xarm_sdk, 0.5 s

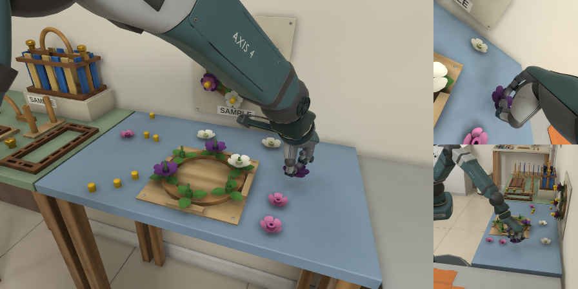R 474 -483 40, -4 -6 -100, 71 -71 1, 3, tips 18 33 107, 18 59 108, 6 44 65. Base. Camera -1 -280 407, 85 -4 -52, -4 -100 2
arm.set_servo_cartesian([474.2, -482.9, 40.1, 179.5, 4.2, 45.0])
arm.set_gripper_position(28)
arm.move_thumb(18.0, 33.0, 106.6)
arm.move_index(18.2, 58.6, 108.0)
arm.move_middle(6.4, 43.6, 64.8)
base.move(0.0, 0.0, 0.0)

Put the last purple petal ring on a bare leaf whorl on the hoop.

arm.set_servo_cartesian([452.5, -374.1, 71.8, 179.9, 3.9, 50.4])
arm.set_gripper_position(0)
arm.move_thumb(18.5, 36.4, 105.2)
arm.move_index(19.1, 55.1, 106.4)
arm.move_middle(6.4, 43.7, 64.7)
base.move(-0.1, 0.0, 0.0)
